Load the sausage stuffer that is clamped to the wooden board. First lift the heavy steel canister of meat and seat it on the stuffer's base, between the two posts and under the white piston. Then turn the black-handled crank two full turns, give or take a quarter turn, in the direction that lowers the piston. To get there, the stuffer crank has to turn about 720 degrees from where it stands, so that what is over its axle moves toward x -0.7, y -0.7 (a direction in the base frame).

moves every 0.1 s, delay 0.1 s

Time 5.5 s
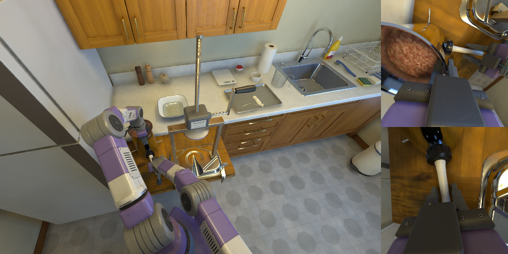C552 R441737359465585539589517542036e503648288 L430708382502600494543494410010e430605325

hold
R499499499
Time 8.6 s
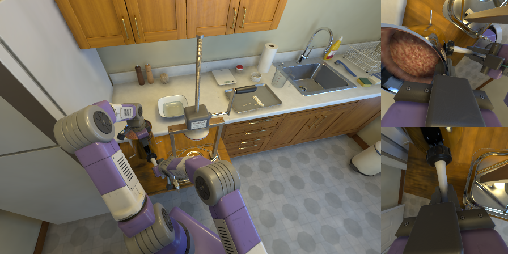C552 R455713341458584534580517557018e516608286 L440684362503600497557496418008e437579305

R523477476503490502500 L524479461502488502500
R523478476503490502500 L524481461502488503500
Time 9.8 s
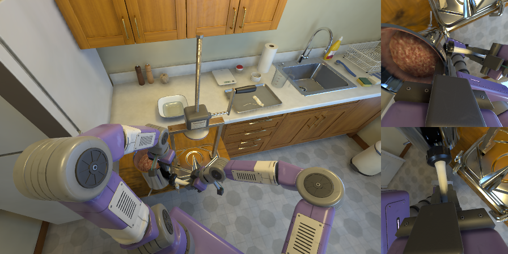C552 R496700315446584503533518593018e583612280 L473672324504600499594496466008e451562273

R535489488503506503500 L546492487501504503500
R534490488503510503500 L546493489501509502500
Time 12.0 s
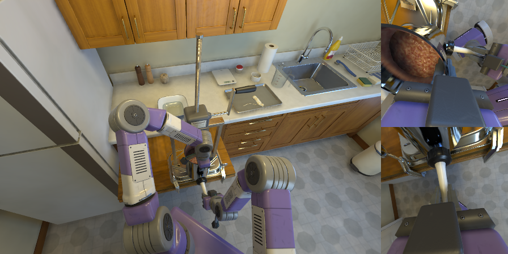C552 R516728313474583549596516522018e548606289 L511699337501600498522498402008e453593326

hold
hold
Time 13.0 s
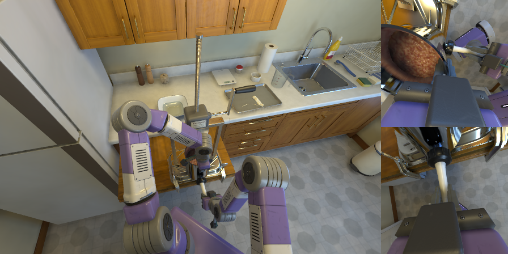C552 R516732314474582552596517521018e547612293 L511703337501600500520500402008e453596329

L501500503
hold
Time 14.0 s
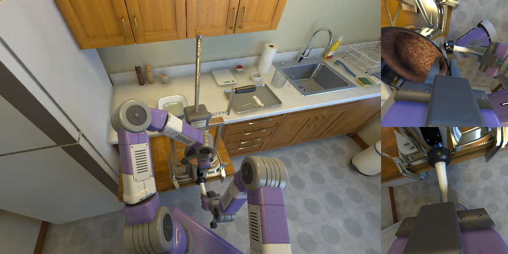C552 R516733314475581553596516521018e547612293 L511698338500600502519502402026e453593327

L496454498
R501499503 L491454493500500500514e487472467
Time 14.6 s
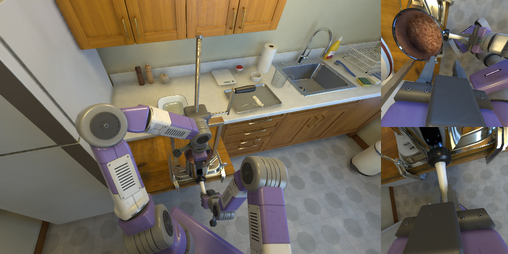C552 R515733318474582552596517521018e546612293 L503672332500600502520501402051e446573304

R496499523 L468480476e531468420
R496499524 L469479476499499501504
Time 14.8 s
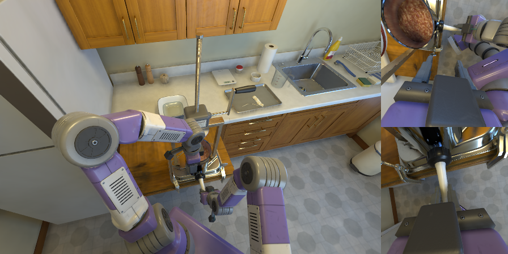C552 R514733321475582552596517521018e546612293 L496668326500600500521500402060e449566288

R496499522 L474481480
R496499521 L479487485
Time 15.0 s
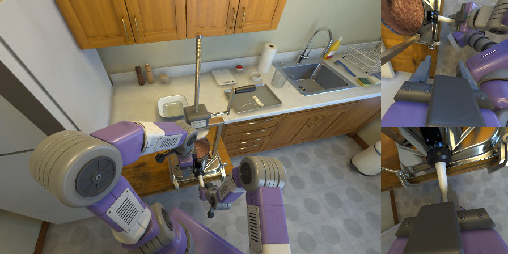C552 R513733326474582551596517521018e545612293 L489663321499600500522500402064e456560271

R496499518 L487493492499499499500
R498499515
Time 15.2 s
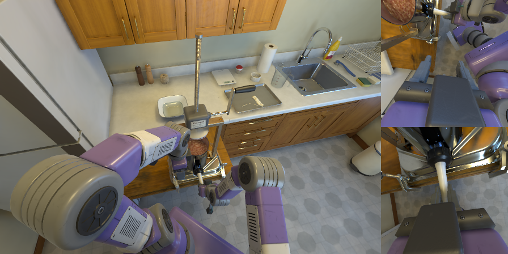C551 R512733330475582552596517521018e545612293 L485660318499600500522500402064e459560262

R499499510
hold
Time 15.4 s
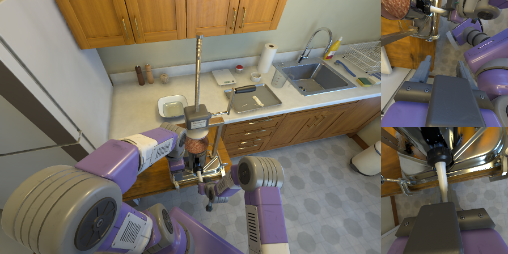C552 R512733332475582552596517521018e545612293 L484659317501600500523500403064e459560259

R500499503
R501499501 L499500501
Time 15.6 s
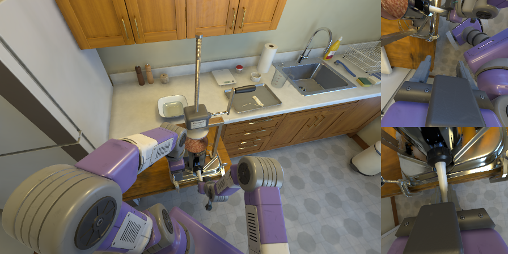C552 R511733332475582552596517521018e544612293 L484659317500600500523500403064e459560260

R501499500
hold
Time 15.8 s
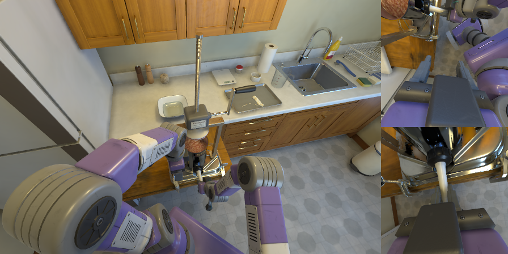C552 R512733332475582552596517521018e545612293 L484659317500600499523499403064e459560259

hold
R501499500501501500522
hold
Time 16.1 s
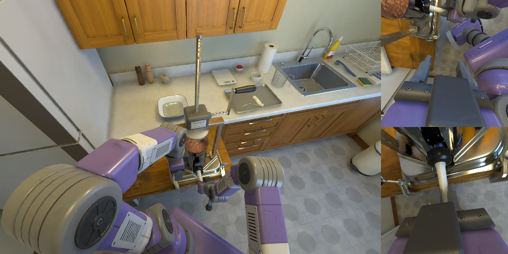C552 R512733332474582552596517521018e545612293 L484659317500600499523499403064e459560259

hold
hold
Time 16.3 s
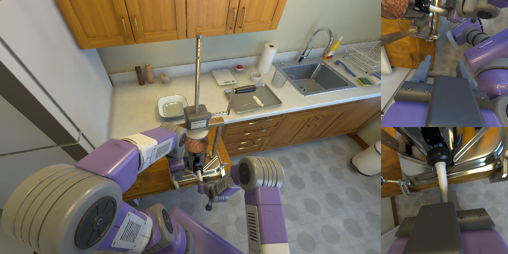C552 R512732332475581552596517521023e545612293 L484659317500600499523499403064e459560259

hold
hold
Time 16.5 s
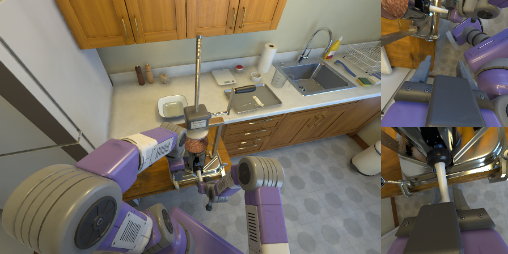C552 R512732332475581553596517521040e544612293 L484659317500600499523499403064e459560259

R500497498
R502489495
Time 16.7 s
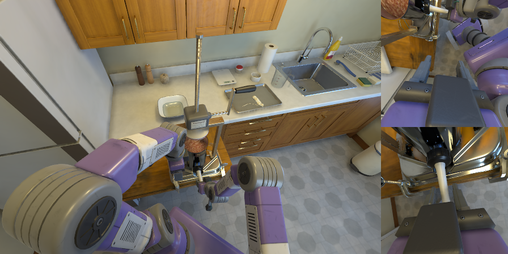C552 R512732332475581553596517520040e544612293 L484659317500600499523499403064e459560259

R505478492501499499505
R509465490502498497500
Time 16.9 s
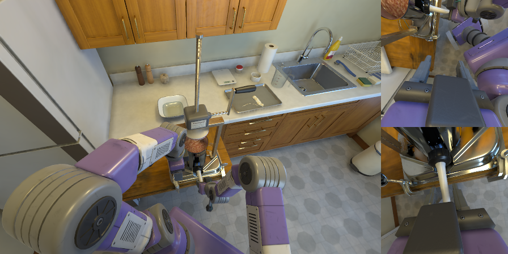C552 R513729331475581553596516521040e545610292 L484659317500600499523499403064e459560259

R513455491504497495500e498456477
R516451497507494492500e494454472
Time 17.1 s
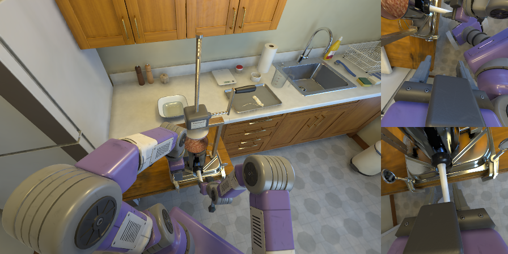C552 R515720328476581554596513523041e545603289 L484659317500600499523499403064e459560259

R518451502509492489500e493457469
R519451504510492487500
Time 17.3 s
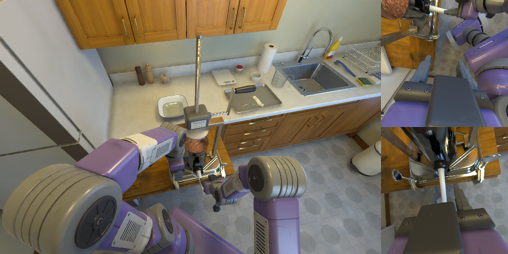C552 R518710328479579558596505528045e544593283 L484659317500600499523499403064e459560259

R519451504510492487500
R518451504510492488500
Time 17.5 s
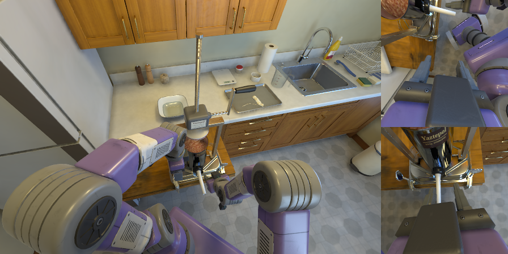C552 R523699329483576563594493534045e543584276 L484659317500600499523499403064e459560259

R518451505510492488503
R518452506510492487500
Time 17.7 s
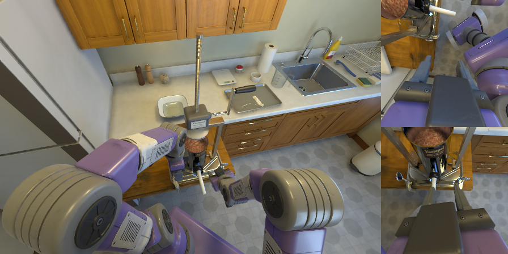C552 R527688330485573567590483539045e543577268 L484659317500600499523499403064e459560259

R517454507510492487504
R516456509510492488500
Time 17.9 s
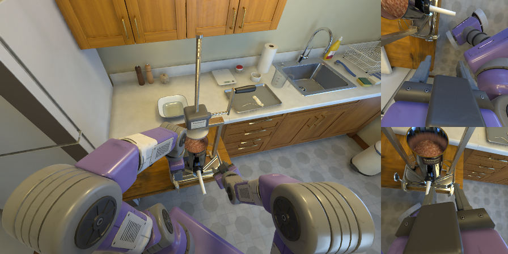C552 R530678331488569572586471543049e543571259 L484659317500600499523499403064e459560259

R516458512510492488500
R516459514510492487500
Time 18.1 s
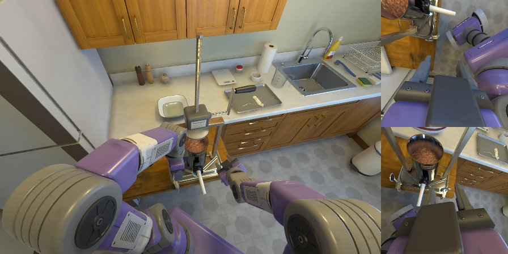C552 R534668333489564576580460545049e545567252 L484659317500600499523499403064e459560259

R516461515510492487500
R515463517510492488500
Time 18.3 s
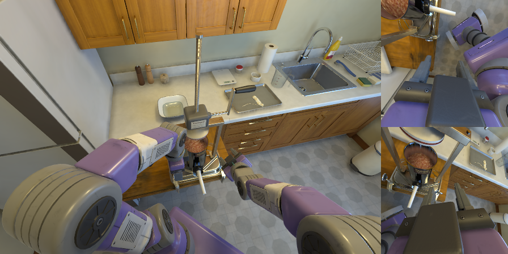C552 R537660336490559580572449547049e546565246 L484659317500600499523499403064e459560259

R514464518510492488503
R514466519510492488500
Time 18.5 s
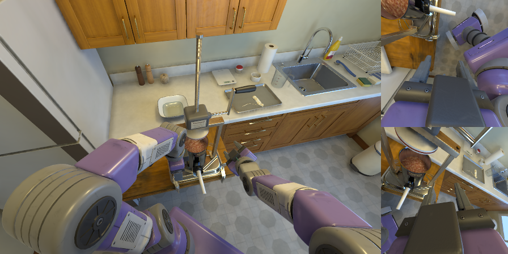C552 R541652340490554583564439547049e548563243 L484659317500600499523499403064e459560259

R513467520510492488500
R513468521510492487500
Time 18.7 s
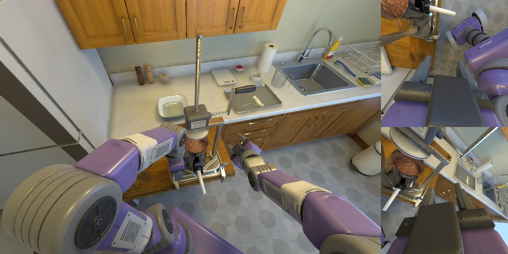C552 R544644344490549587556431546052e550563240 L484659317500600499523499403064e459560259

R513468522510492487500
R513470523510492488500
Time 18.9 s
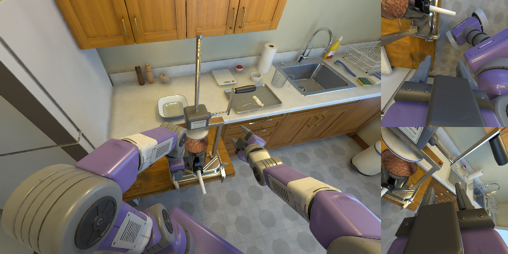C552 R546637349489543589545422543052e552563239 L484659317500600499523499403064e459560259

R512471523510492488500
R512472524511492488503
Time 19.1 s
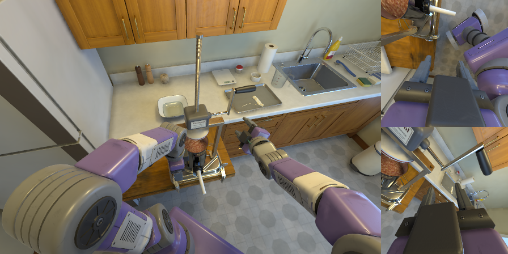C552 R549631354487538592535415540052e554563240 L484659317500600499523499403064e459560259

R511472524511492488500
R511473525510492488500
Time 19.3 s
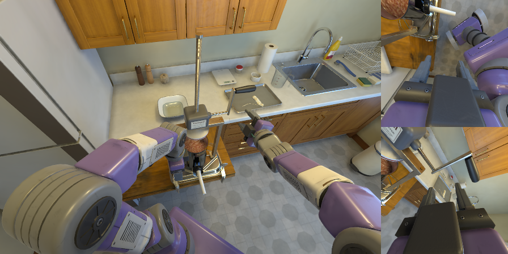C552 R552625359485532594525410535052e556564241 L484659317500600500523499403064e459560259

R511473526510492488500
R511475526510492488500e503507516
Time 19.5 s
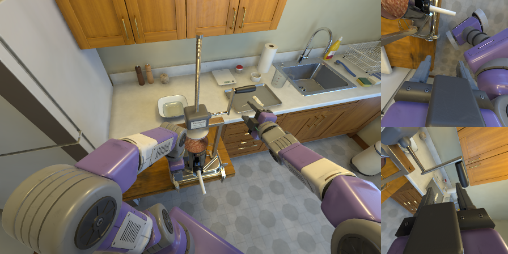C552 R554619364481526595514405529055e558565244 L484659317500600500523499403064e459560259

R510477524509492489500
R507482518507494492500
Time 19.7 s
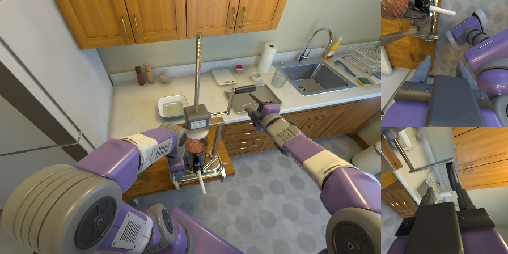C552 R556613370478521595504403523055e558567247 L484659317500600500523499403064e459560259

R505488512505497495500
R502493506503498497500
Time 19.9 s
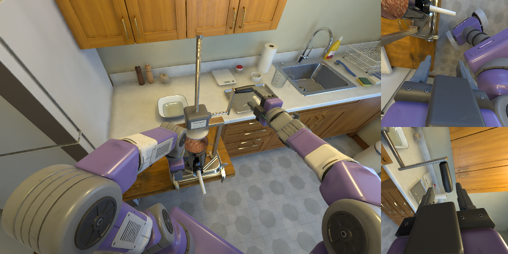C552 R558610373475518595498402518055e559568250 L484659316500600499523499403064e459560259

R501498502
hold
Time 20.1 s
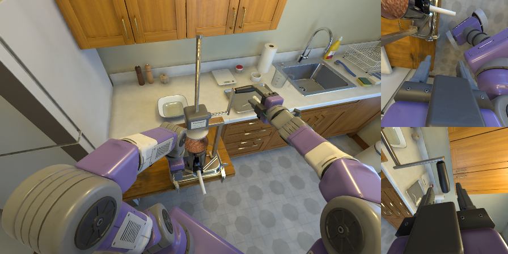C552 R558609375474517595496402517055e560569251 L484659317500600500523499403064e459560259

hold
R498501508
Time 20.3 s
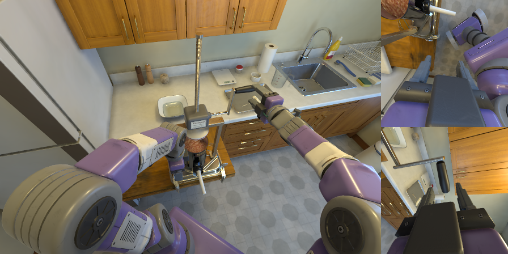C552 R558609375474517595496401517055e560569251 L484659317500600499523499403064e459560259

R496503517500501500497
R494505526
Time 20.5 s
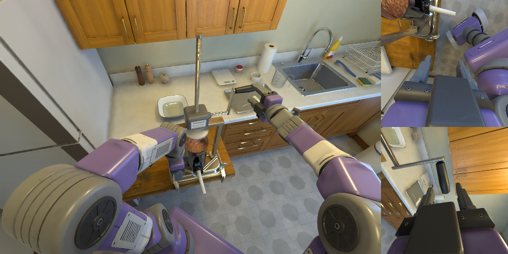C552 R557609377474517595496401517055e559569253 L484659317500600500523499403064e459560260

R492505530
R492505529
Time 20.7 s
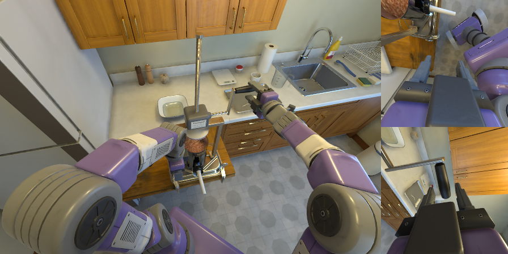C552 R556610383475517595496402517052e558572257 L484659317500600500523499403064e459560259

R493505526500501501492
R495504520
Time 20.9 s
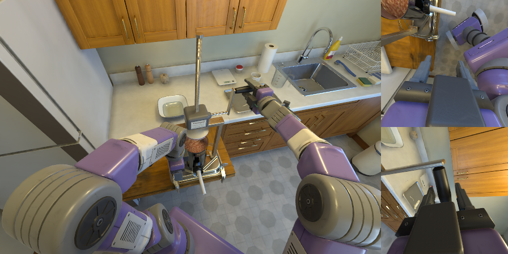C552 R554612389475517595496402517045e557575263 L484659316500600499523499403064e459560259

R497502514500500500492
R499501508
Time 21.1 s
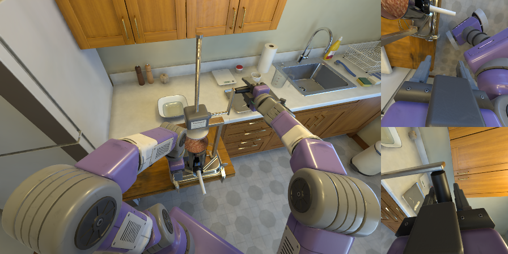C552 R553612393475517595497402517037e556578267 L484659317500600500523499403064e459560259

R499500504500500500492
hold
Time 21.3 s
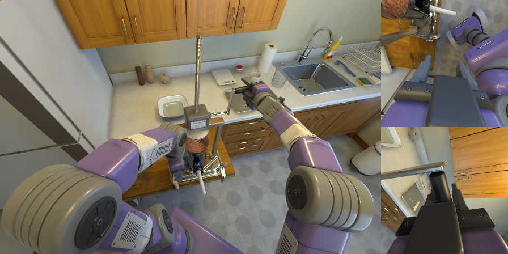C552 R553613395475518595497402517032e556579268 L484659317500600499523499403064e459560259

R499500501500500500492
hold
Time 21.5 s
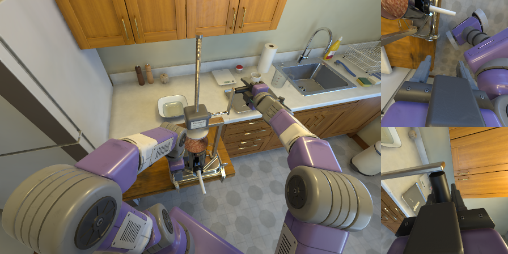C552 R553613395475518595497402517032e556579269 L484659317500600500523499403064e459560259

hold
R501500493
R503502485
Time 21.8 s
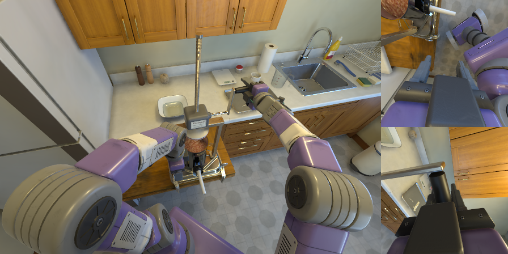C552 R553613395475518595497402517032e556579269 L484659317500600500523499403064e459560259

R506505473
R508510464
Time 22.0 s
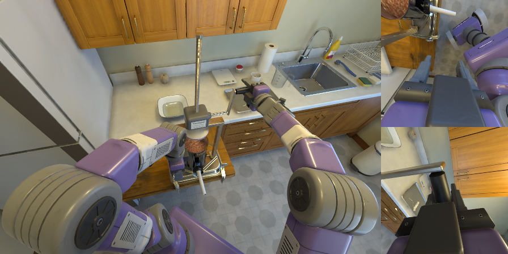C552 R553612392475517595497401516032e556577266 L484659316500600499523499403064e459560258

R509520459
R509530459
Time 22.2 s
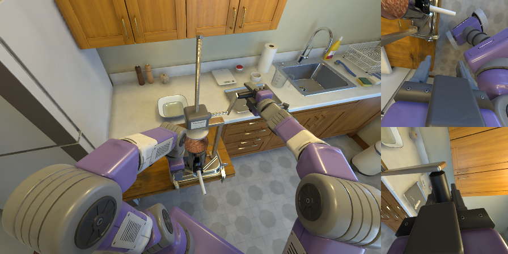C552 R555614385475516595497401516032e557574262 L484659317500600499523499403064e459560259

R508541463
R506549471e500501503
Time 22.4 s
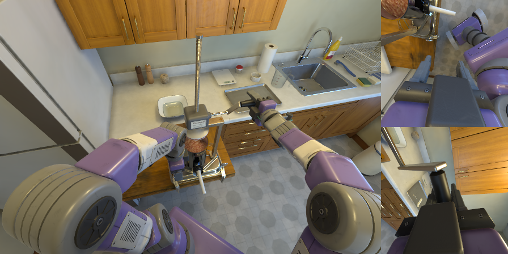C552 R557618376475516596497401515032e559571257 L484659317500600499523499403064e459560260

R504556481
R502560491
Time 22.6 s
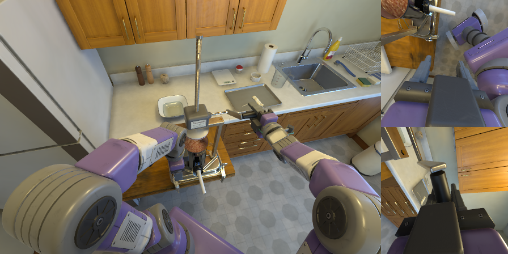C551 R559627369475516596497401515032e559571257 L484659317500600500523500403064e459560260

R499560502
R497558511
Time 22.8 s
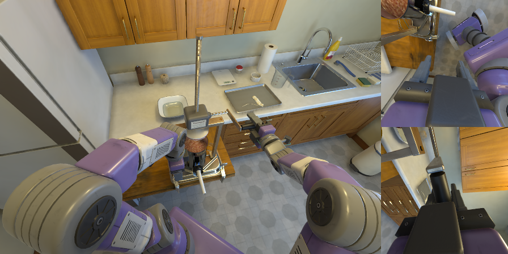C551 R560639366475516595497401516032e560574262 L484659317500600500523500403064e459560260

R495552519
R494548526
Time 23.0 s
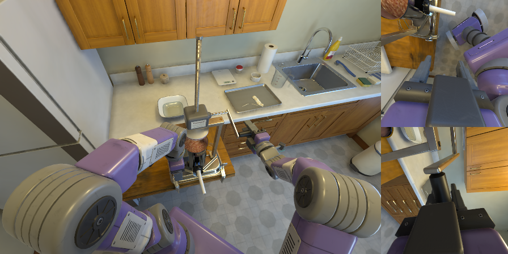C552 R559651367475517595497401516032e559581270 L484659317500600500523500403064e459560260

R492542533
R491536539
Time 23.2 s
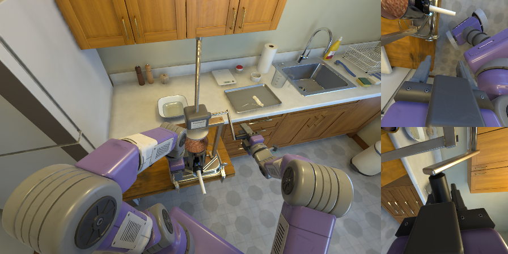C552 R558661373475516595496401516032e559589278 L484659317500600500523500403064e459560260

R490527544
R489518548
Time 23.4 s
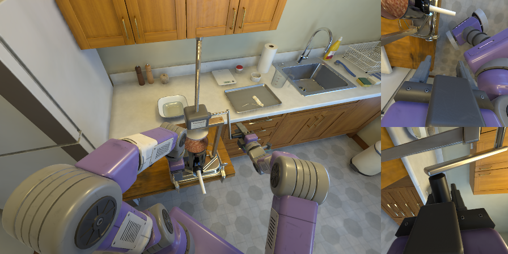C552 R556668381475516595497401516032e557597284 L484659317500600500523500403064e459560260

R489507550
R489497551
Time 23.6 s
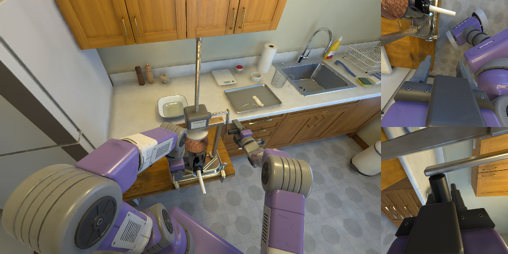C552 R553672391475517595496401516032e556605289 L484659317500600500523500403064e459560260

R489484550
R490474547
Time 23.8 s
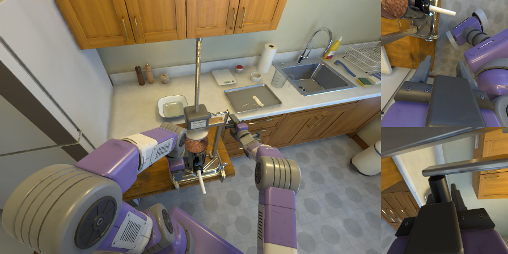C552 R551673402474517595496401516032e554612292 L484659317500600500523500403064e459560260

R491462540
R493453532
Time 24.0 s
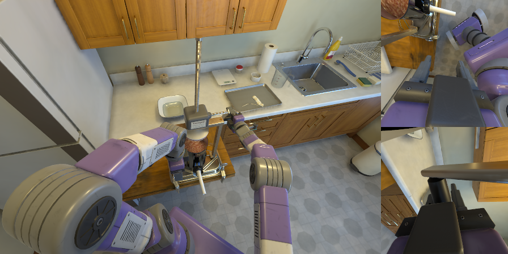C552 R548669412475517595496401517032e553618294 L484659316500600499523499403064e459560259

R495444523
R498440513
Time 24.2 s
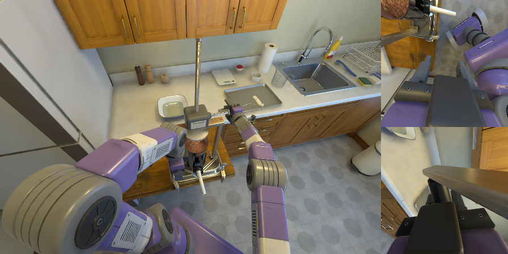C552 R546661419475517595497401517032e552622294 L484660316500600499523499403064e459560258

R500437502
R502439493
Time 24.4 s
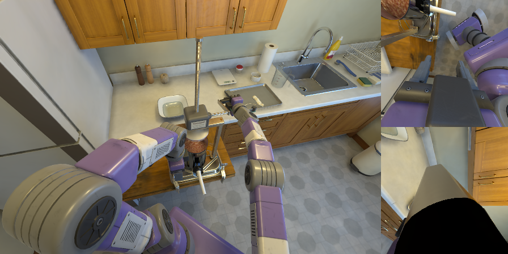C552 R546650424475517595496401517032e551623295 L484660316500600499523499403064e459560258

R505442483
R507447476
